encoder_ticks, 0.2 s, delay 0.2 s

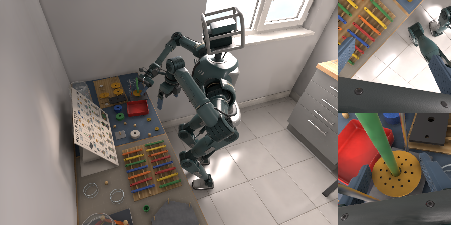R joints 91 58 -115 113 -131 14 36, 513 -132 66, 55 62 -56, 74 -67 0, 71. L joints 152 72 -107 120 -53 106 14, 302 287 340, 13 -11 -99, -64 -77 0, 110. Torso joints 332. Base. Camera 307 1041 979, -1 -72 -69, -100 0 2
3079,2705,740,3331,556,2204,2457,71,3776,2866,825,3419,1441,3252,2210,110,332,0,0,2048

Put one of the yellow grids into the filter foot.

2971,2696,798,3297,469,2193,2486,66,3777,2866,822,3420,1440,3251,2210,110,332,0,0,2048
